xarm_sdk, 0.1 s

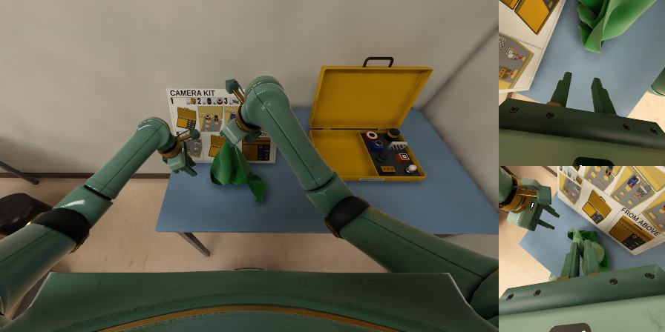R 481 52 272, 35 39 -85, 76 -65 1, 9. L 486 208 102, 7 -24 -97, -96 -26 0, 34. Base. Head 0 56. Camera 109 0 676, 56 0 -83, 0 -100 0
right.set_servo_cartesian([480.8, 51.7, 272.4, 179.5, -31.7, 49.7])
right.set_gripper_position(70)
left.set_servo_cartesian([485.7, 208.4, 102.0, -180.0, -14.7, -74.8])
left.set_gripper_position(264)
base.move(0.0, 0.0, 0.0)
head.move(0.0, 55.9)

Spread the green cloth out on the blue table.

right.set_servo_cartesian([480.6, 51.8, 272.6, 179.5, -31.7, 49.7])
right.set_gripper_position(51)
left.set_servo_cartesian([485.8, 208.3, 101.9, -180.0, -14.7, -74.8])
base.move(0.1, 0.0, 0.0)
